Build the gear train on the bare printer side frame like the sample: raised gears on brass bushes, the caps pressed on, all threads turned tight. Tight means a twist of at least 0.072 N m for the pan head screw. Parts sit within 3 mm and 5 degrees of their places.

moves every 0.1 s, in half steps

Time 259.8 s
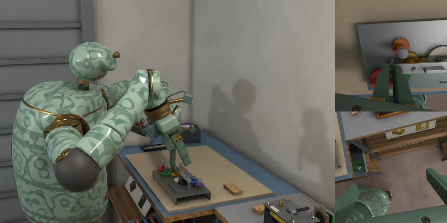C514 R510593502538591514534500406110e455577440 L508649628500600500496500400008e482572692

L500500500500612500500
L500500500500612500500
L500500500500614500500
L500500500500612500500
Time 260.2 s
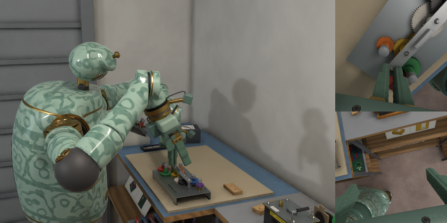C514 R510593502538591514534500406110e455577440 L508649628500600500423500436008e482576693

L500500500500612500500
L500500500501612498500
L500500500501612498500
L500500500500612500500
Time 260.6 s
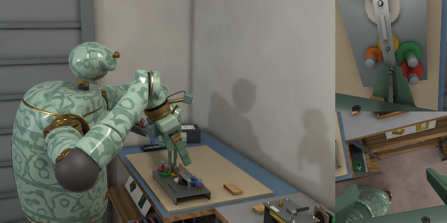C514 R510593502538591514534500406110e455577440 L508649628500600500401500513008e481580694

L500500500500612500500e499512502
L500500500500612500500
L500500500500614500500
L500500500500612500500
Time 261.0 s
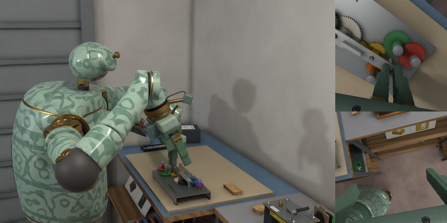C514 R510593502538591514534500406110e455578440 L508649628499600500443500582008e481583694

L500500500500612500500
L500500500500612500500
L500500500500612500500
L499500502500612500500
